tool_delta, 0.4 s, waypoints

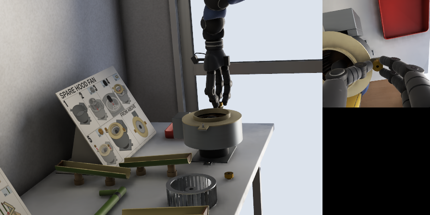R 151 458 1763, 0 100 1, 52 -1 86, 14, tips 0 -19 176, 15 16 178, -15 18 177. Base. Camera 1412, -2 26 97, 100 9 0

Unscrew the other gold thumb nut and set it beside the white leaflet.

R502501500500500581514t500492500i500511500m500509500 B500500500
